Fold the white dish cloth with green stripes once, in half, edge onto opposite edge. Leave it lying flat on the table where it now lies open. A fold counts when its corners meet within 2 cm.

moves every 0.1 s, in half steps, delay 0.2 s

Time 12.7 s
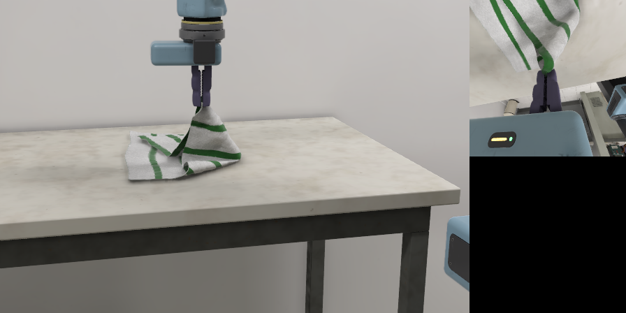C515 R489559549500600500599500514002e565484530

R517476503501500503500
R533458503500500507500
R547452503498500511500
R563462500498500515500
R574482497498500520500
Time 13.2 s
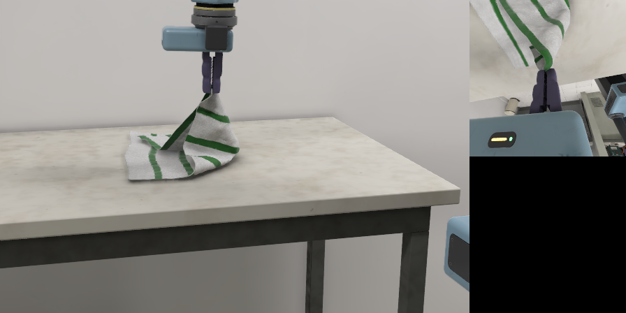C515 R494552550496600500599504514002e570479530

R575512491497500524500
R569540485495500527500
R562554481495500527500
R560560482496500526500
R554564483496498526500
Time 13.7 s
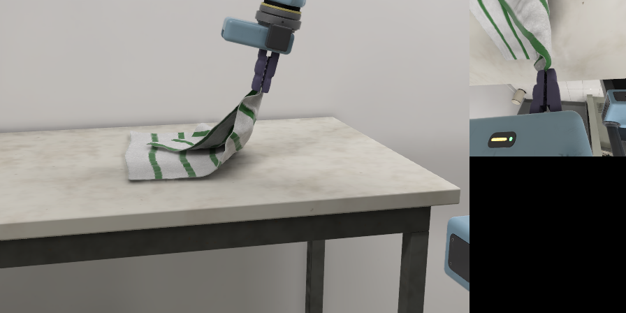C515 R513555548474597497596526513002e594465533

R550568483497498524500
R546568485498500522500
R538564483497500521500
R529556487497500517500
R521544492499500513500
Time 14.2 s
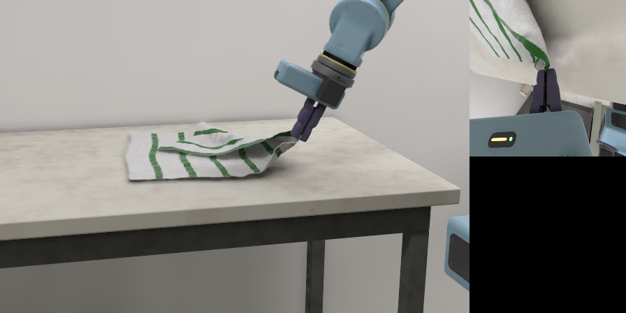C515 R528574543452587493587549512002e607468542

R513532494499500509500
R507518497499500506500
R502508497
hold
R500500500
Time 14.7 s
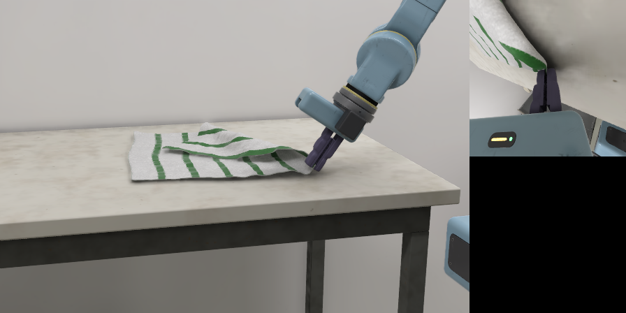C515 R532581541445583492583555511002e607471545

hold
R500500500502500501514
hold
R500500500500500500500
hold
hold
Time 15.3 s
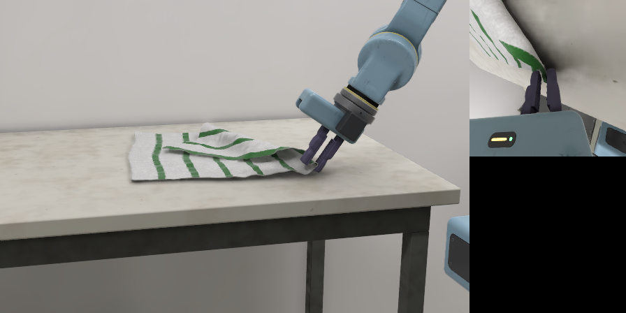C515 R532581541445583493582556512016e606471544

hold
R508488502500500500526
R517472503
R518452509501498494500
R511438516501498487500
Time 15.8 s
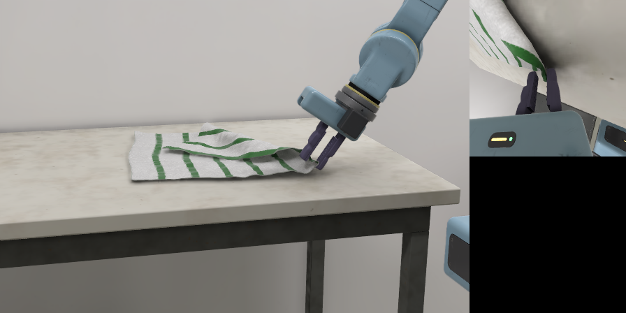C515 R534579542445583492582556511024e610470544

R495434525504498477500
R474440531507498469500
R445454537511496467500
R426472546515496471500
R416490548517496480500
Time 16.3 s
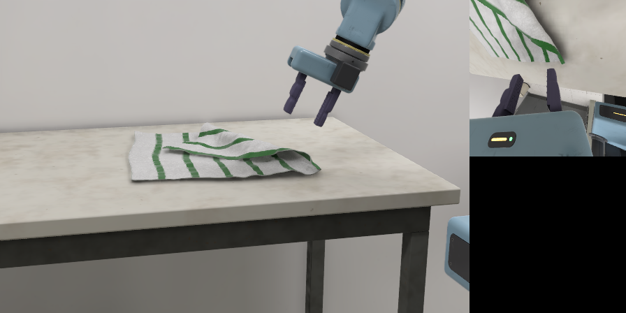C515 R531564548462592496591538515042e615465541

R411500547517496482500
R408506550517498482500
R406506549518498485500
R409506548518496485500
R412510550519496483500
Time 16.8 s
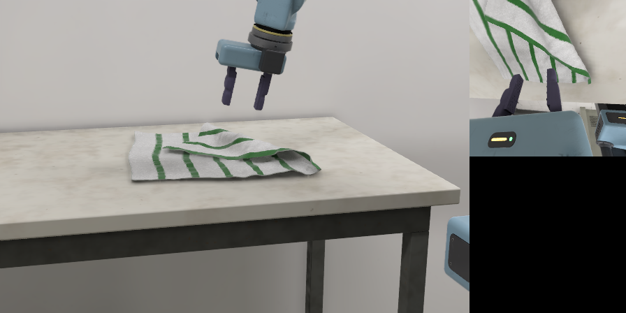C515 R507562561480598509596517523042e589472538

R415520549515498486500
R422530544512498491500
R440538539
R455540529
R472532520
